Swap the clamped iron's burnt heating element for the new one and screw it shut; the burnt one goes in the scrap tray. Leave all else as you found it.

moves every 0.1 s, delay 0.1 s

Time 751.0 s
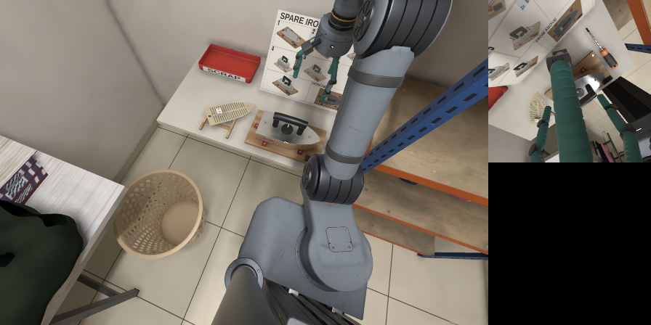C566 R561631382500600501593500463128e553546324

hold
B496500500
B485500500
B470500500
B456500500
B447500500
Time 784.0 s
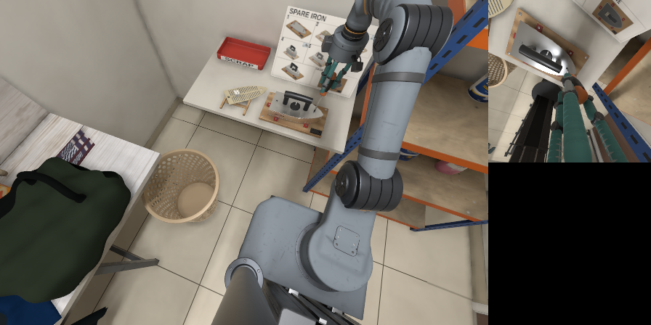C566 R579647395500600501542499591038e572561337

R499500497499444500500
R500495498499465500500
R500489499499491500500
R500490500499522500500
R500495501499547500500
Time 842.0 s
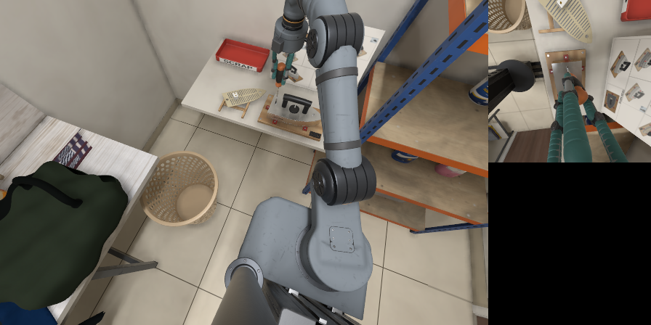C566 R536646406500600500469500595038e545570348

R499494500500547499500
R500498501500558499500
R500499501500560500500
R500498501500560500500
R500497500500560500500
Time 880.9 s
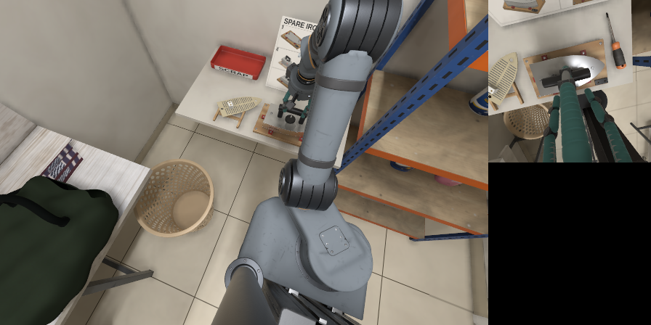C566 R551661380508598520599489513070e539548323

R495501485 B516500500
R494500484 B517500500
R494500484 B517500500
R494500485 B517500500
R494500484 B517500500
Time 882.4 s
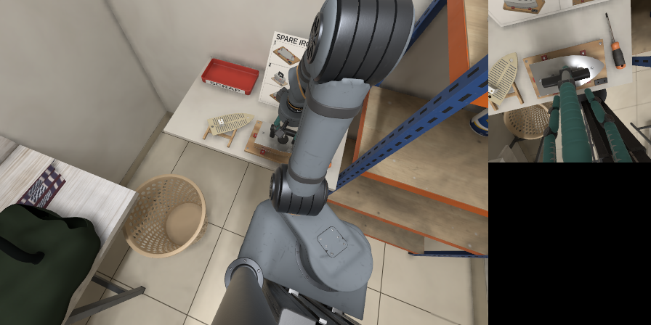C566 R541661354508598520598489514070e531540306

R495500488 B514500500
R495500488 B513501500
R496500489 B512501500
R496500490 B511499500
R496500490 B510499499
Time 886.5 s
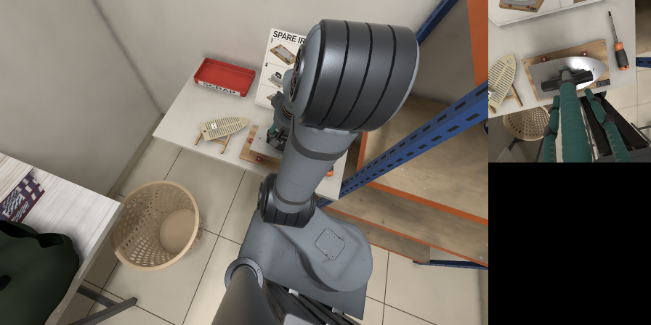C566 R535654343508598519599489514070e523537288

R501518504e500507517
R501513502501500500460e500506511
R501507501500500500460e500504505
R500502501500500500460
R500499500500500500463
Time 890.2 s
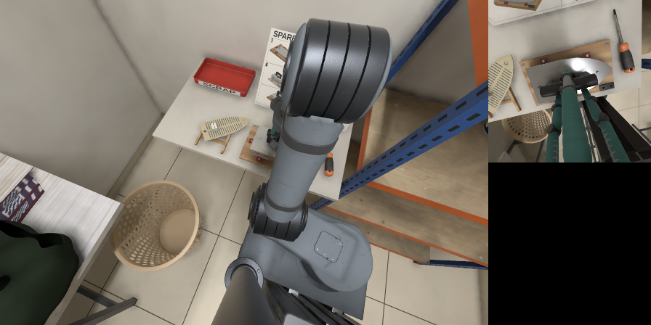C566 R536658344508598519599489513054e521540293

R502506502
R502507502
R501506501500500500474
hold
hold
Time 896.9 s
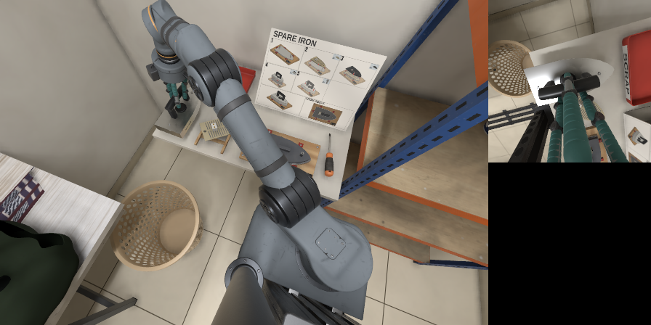C566 R437652385482598508488490599039e485577331

R494513502
R496511502
R498505501
hold
hold
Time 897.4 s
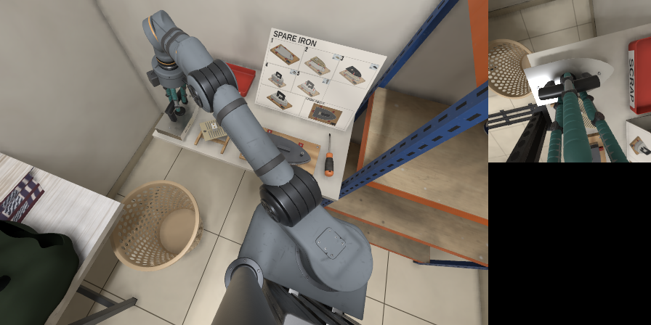C566 R435658386483598507487490599039e482585333

R501499500500500501500
hold
hold
R499506498
R499513496
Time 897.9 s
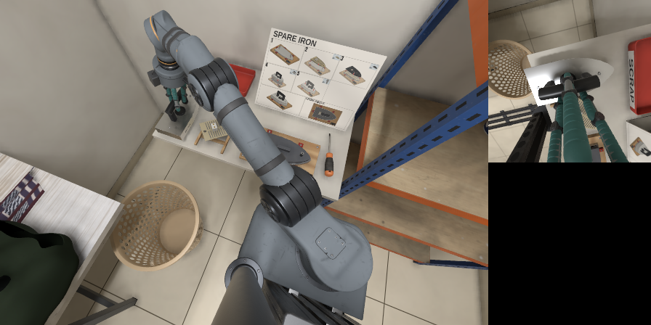C566 R435659386482598507487490599039e483584333

R499516497
R500514499
R501512499e496505498
R500509499500500500514e497504498
Re499501499
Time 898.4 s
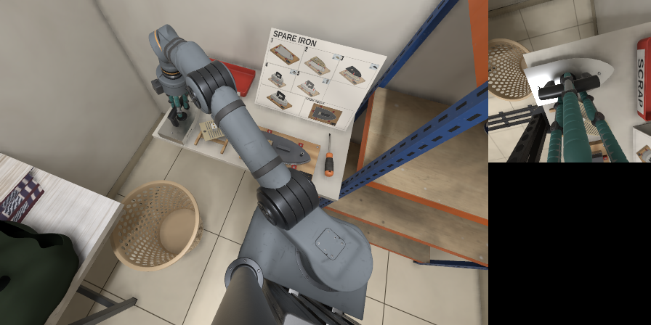C566 R434667385482598507487490599039e481585332

hold
R501501501
hold
hold
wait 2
R502491500
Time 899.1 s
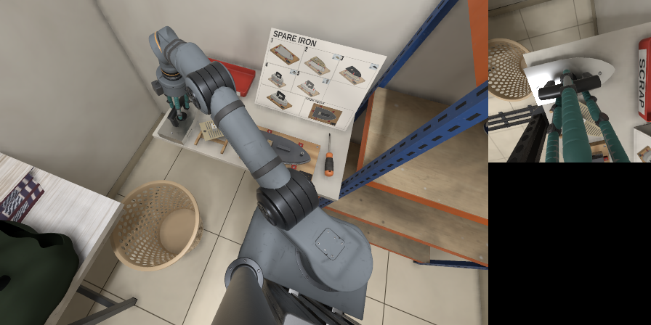C566 R434667385482598507487490599053e481586332

R504480499
R506469497
R508465496500500500491
R516469493499501500500
R526478490499502499500
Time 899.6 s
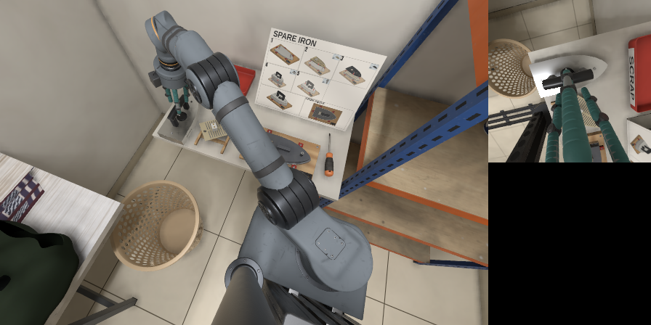C566 R437654384482598508487490599052e485575330

R539485486498504498500
R548490482497506498500e523464480
R554494480497507497500
R555497478497508497500
R557498479497509496500
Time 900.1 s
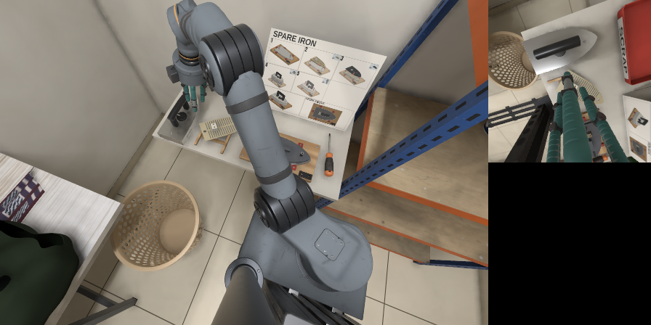C566 R458648376484599506495493600044e495559321

R559499479497509496500
R558501479497509496500
R558502478497509496500
R558503479497509496500
R558503480497509496500
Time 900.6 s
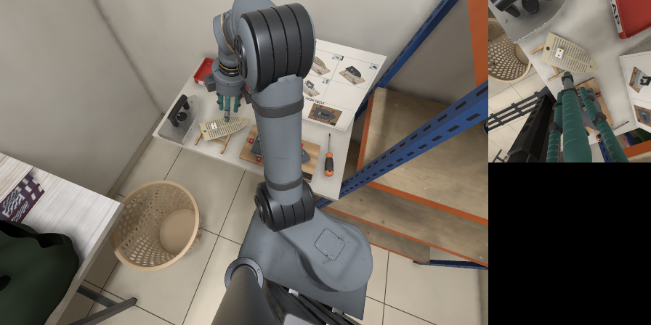C566 R492648363491599505513497599044e513545309

R557505480497509496500
R557508480497509496500e518495491
R555511480497508496500
R551514481498507496500
R546518484498506497500
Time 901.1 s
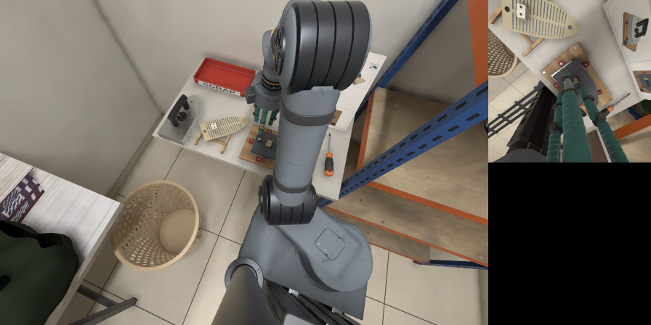C566 R522652352496600502528499596044e524541304

R539521487498506497500
R528525491499505497500
R518527493500503498500
R512526496
R508521498500501499500
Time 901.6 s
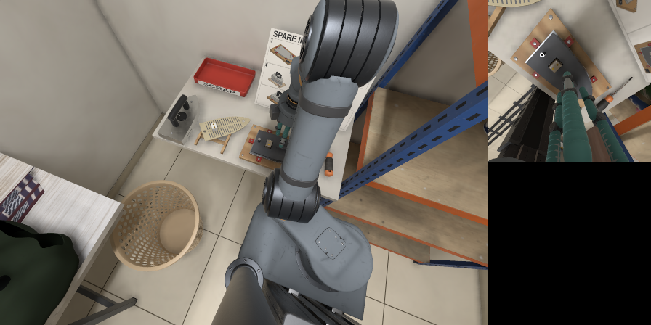C566 R537663346499600501536500593044e530543310

R503512499
R500504499
hold
hold
R501509501
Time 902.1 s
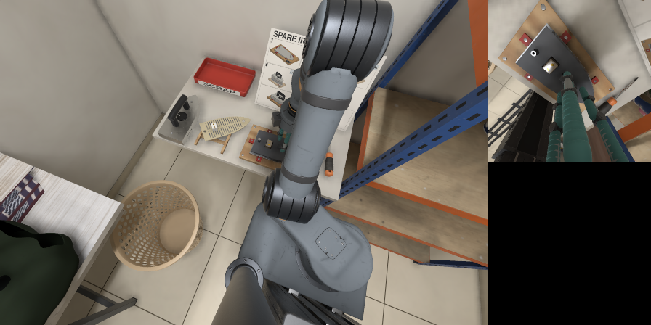C566 R539669345500600501537499593044e532546314

R500518501
R500520501
R500515500500500500466
R500508500
hold
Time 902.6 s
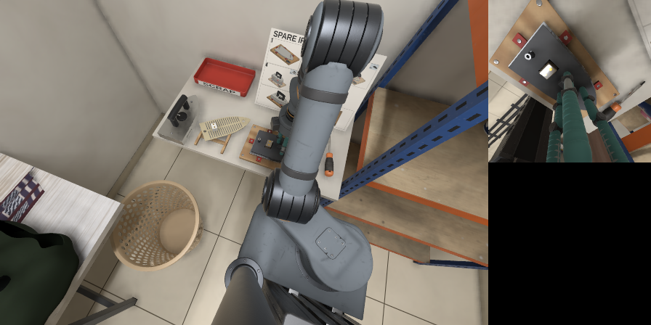C566 R539677346500600500537500593041e533550320

R500500500
hold
hold
hold
hold
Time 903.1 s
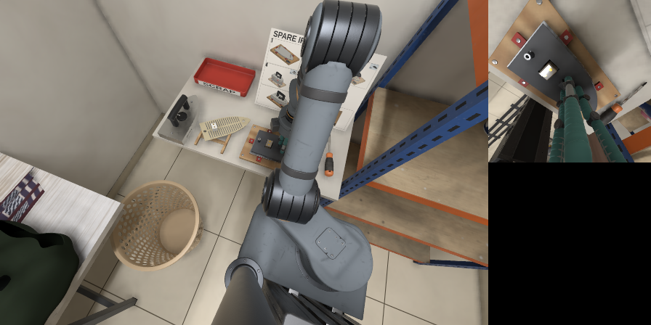C566 R539677346500600500537499593023e533550320

hold
hold
R500492500
R500482500
R500471500
R500462501
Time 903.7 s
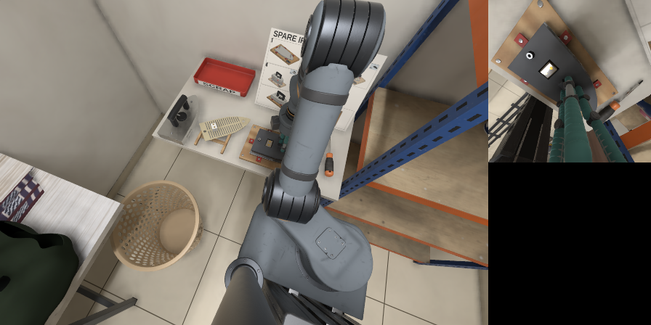C566 R539673345501600500537500593023e532548317

R502466510
R504475522
R506486535
R508493544
R509498547
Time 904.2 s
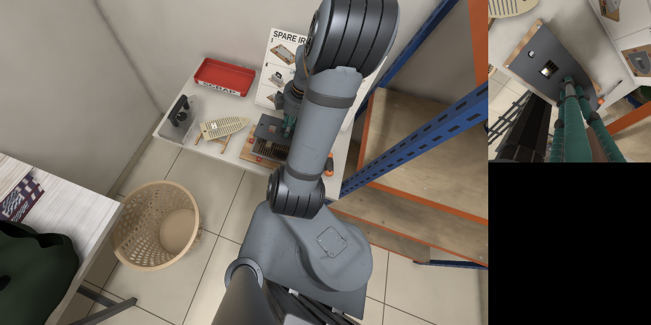C566 R542660359501600499537500593023e534546317

R508502546
R507508541
R506513535e506522527
R505518525e504522522
R503521515
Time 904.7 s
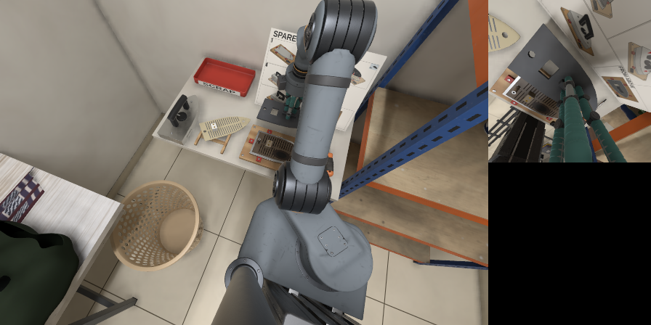C566 R546666378501600499537501593023e537555331

R501520508
R501516504
R500508501
hold
hold
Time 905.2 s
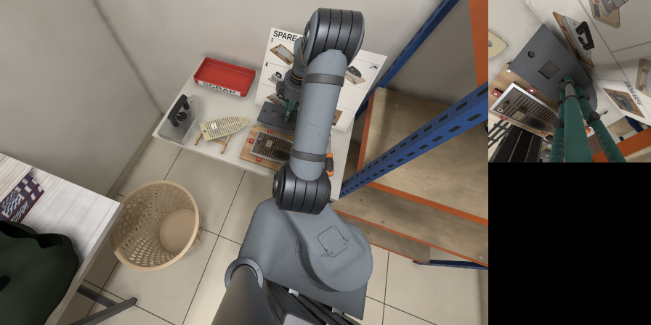C566 R546675382501600500537499593023e538562337

hold
hold
hold
R498505498500500501500
R496514497500500502500
R496519497
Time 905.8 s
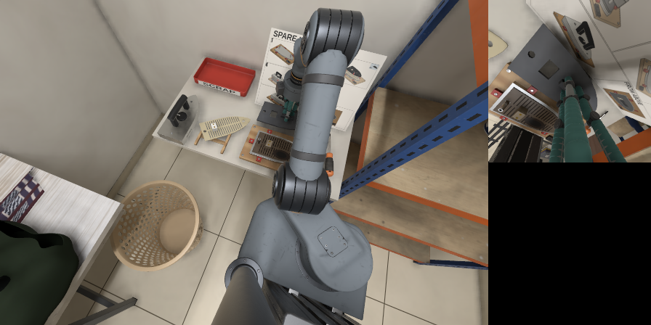C566 R546676382500600501537499593023e538563338

R499517498
R500513498
R500510499500499500515
hold
hold
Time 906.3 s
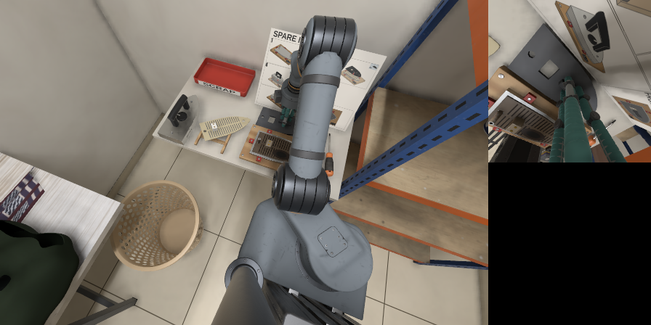C566 R545684382500600501536499593026e538568342

R500507499
hold
hold
R500494499
R499480499498500501508
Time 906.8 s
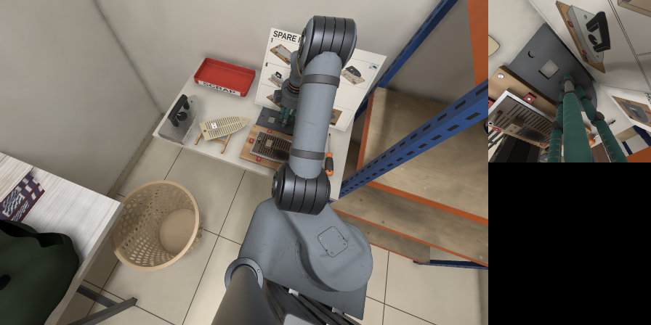C566 R545684382500600501536499593036e539567341

R497468496495500502500
R494464489490500504500
R485469477483500507500
R477477465476500509500
R472486460474500509500
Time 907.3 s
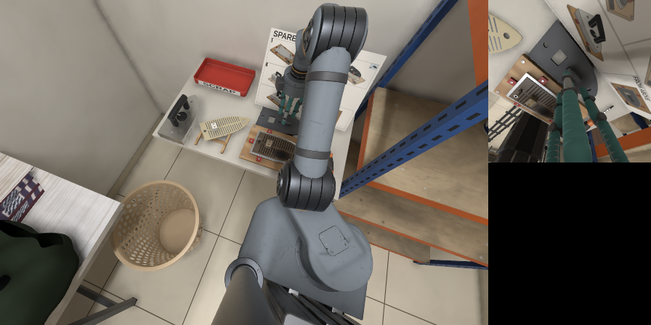C566 R542670376494599487536515592047e540562339

R472494460475500509500
R475501463479500508500
R479506469482500507500
R485511477487500505500
R491514486492500503500
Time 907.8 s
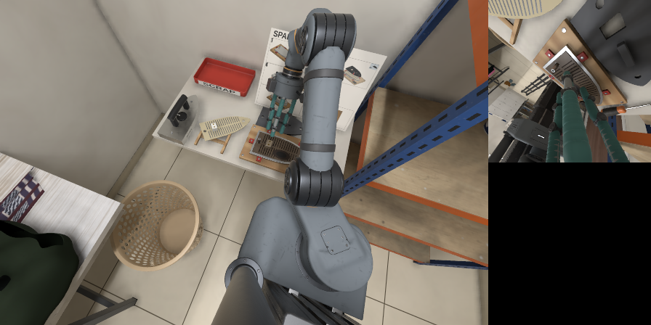C566 R527668356479582447530557576047e540572349

R495510493
hold
hold
hold
R498507494
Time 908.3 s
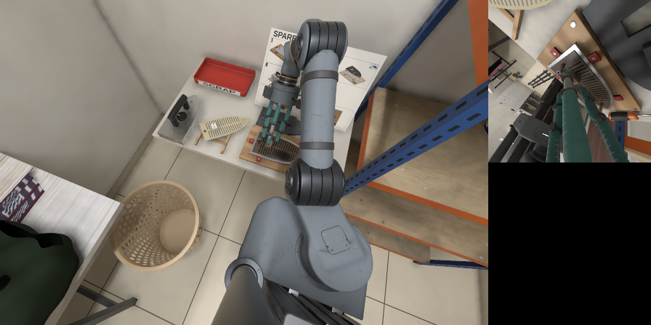C566 R525671353478579443529561574047e540575350

R496514488
R496514487
R497511491500500500468
R499507495
R500503499
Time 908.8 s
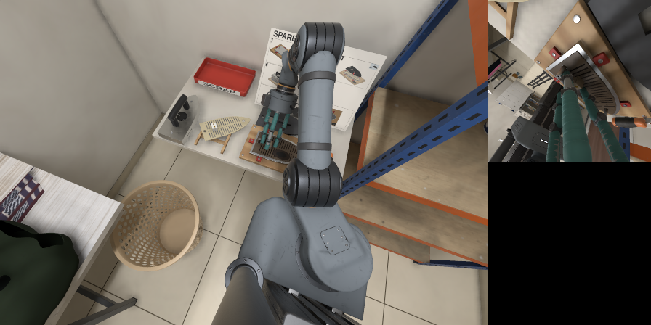C566 R524676348477579443529561574046e539575350

hold
hold
R499500499
hold
hold
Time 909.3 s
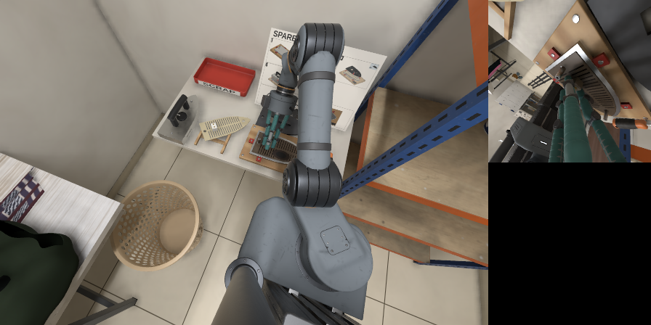C566 R524677348477579443529561574026e538576350

hold
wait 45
R499491500
R500481500
R500471500
R499466501499502500500
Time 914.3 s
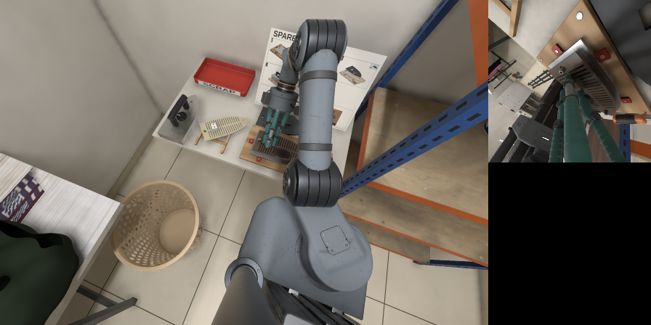C566 R524672348478579443529561574026e538573348

R496467509499509500500e503487490
R491471520499518500500
R486479531499527500500
R484486539500534501500
R484492541500537501500
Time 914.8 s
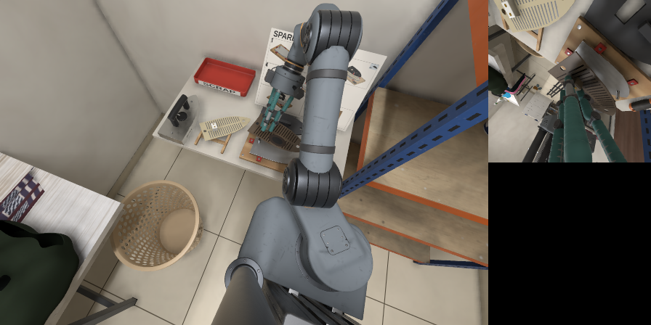C566 R519657358462579452551561561026e541566344

R484494540501538500500
R483496540501538500500
R484498539501538500500
R486499539501538500500
R487499538501538499500
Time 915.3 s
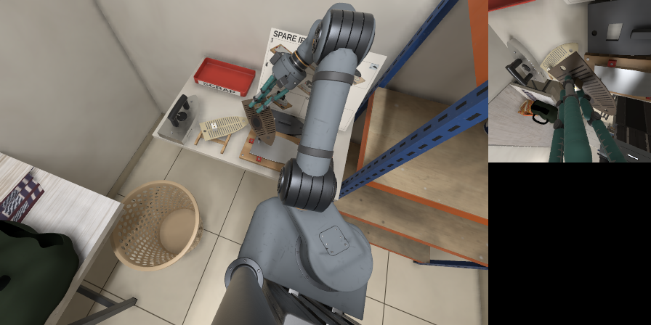C566 R511654380439579488577562514026e545565341

R487500537501538499500
R487500537501538499500
R488501537500538499500
R489501536500538499500
R489502536501538499500
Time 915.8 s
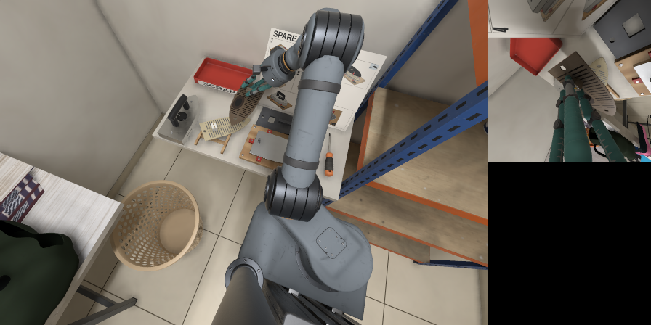C566 R504654402448579533566561456026e533560331

R490503536501538499500
R491504534500536499500
R491504532500534499500
R493503525501527499500
R496502517501517499500
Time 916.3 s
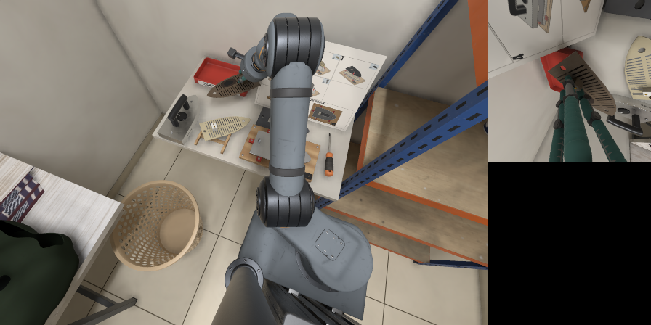C566 R499656418475579556532561427026e520561330

R499502510500511499500e492501506
R499502509500509500500e494502506
R493500510501508501500
R493500510501509501500
R496501509500510500500
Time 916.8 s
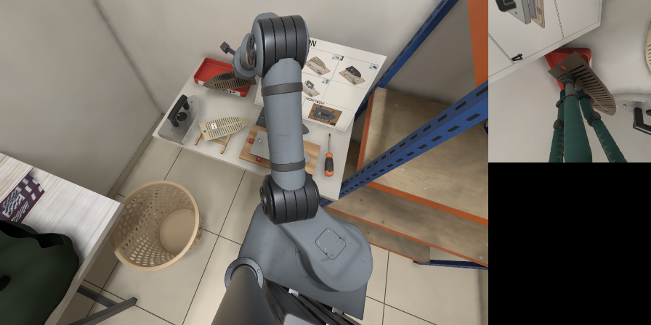C566 R496657424487579560515561423026e512564332

R499502508500510499500
R499504512501513499500
R497509520500520500500
R494511525500525499500e474544513
R493515525501526499500e475548520
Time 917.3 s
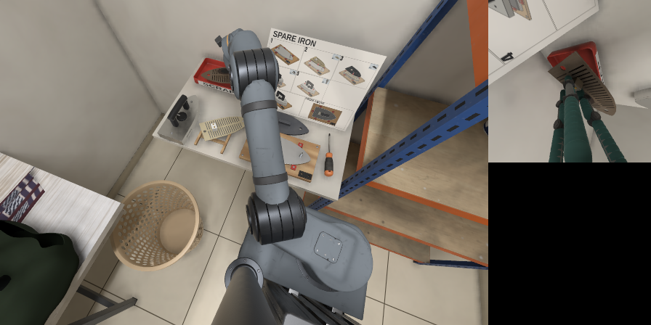C566 R495660432503580560495560420026e504576332

R494520523502525499500e479553523
R496523517502518500500
R497523510502508500500
R498516505501502501500
hold
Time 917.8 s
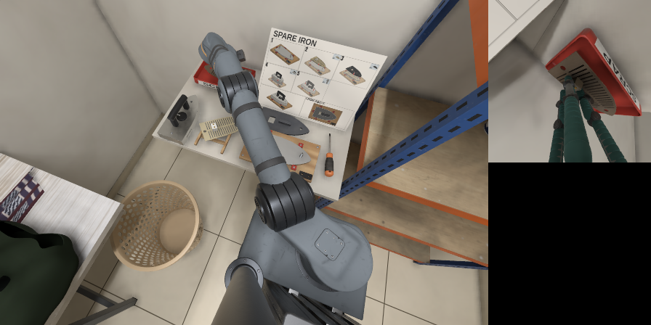C566 R493670440523579557472562427026e495600342

hold
R500500500
hold
hold
hold
R500500500
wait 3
R500501500
R500510499
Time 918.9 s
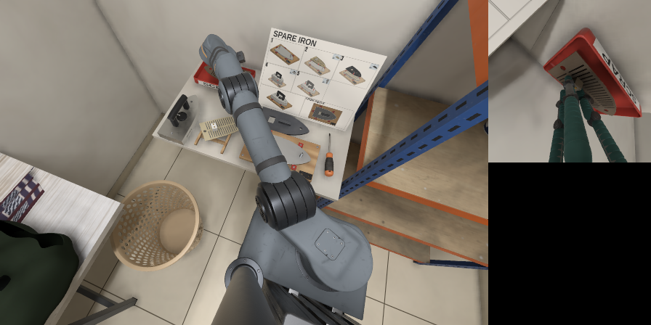C566 R492671440522579558471562427026e496602343

R500519499500500499500
R499523500
R499521500
R500516500
R500511500500500501514
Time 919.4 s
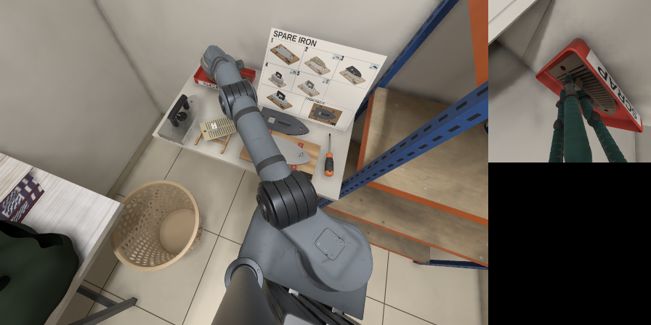C566 R492681440523578557472562427026e495608344

hold
R500503499
hold
hold
R500503499
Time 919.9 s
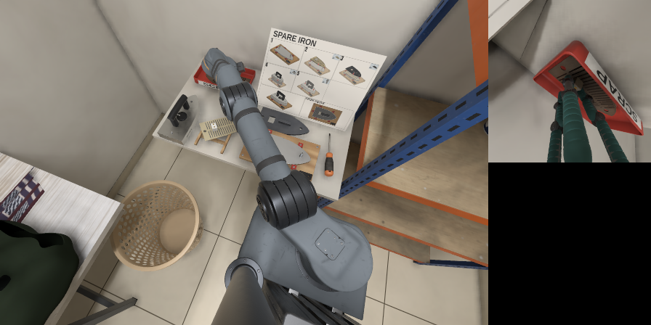C566 R492682441523578558471562427039e495610344

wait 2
R499498496
R497493492
R495485488
R494479484500500499507
R494473483496498499500
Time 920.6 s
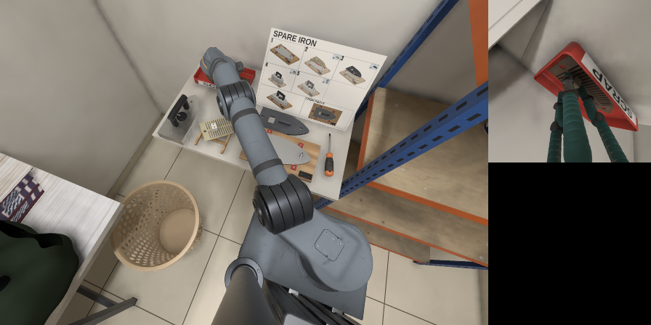C566 R491679437522579558471562427040e494606341

R493471480491495499500
R490474469485491498500
R485481454480487498500
R480488443477483499500
R478494438475480501500
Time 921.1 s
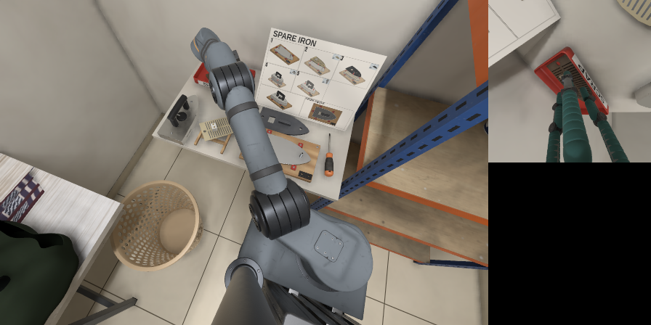C566 R485666422518588544483547413047e492586336

R478499439474479503500
R480502441475480504500
R481505446478482505500
R482506451481484505500
R485509458485487505500
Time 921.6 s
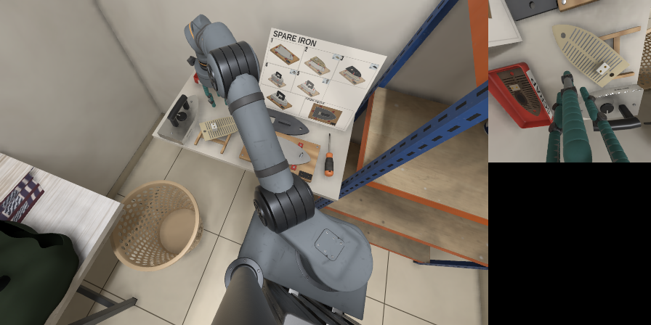C566 R474665391503600508517508402047e494575333

R489514466488489505500
R492518476492493503500
R495518485495496502500
R497512493
hold
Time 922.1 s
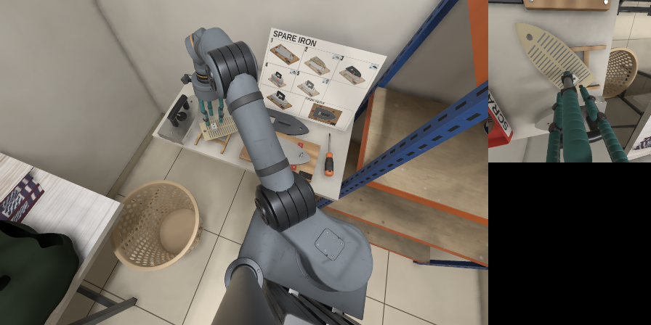C566 R468673375497599490534491406047e493576334

hold
hold
R501510498
R501520497501500500500
R500522497
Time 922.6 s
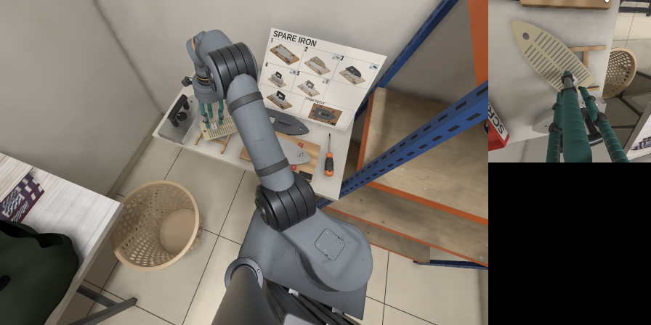C566 R468675375496599490534491406047e493577334

R499516498501501500468
R500509499
R500502500
hold
hold
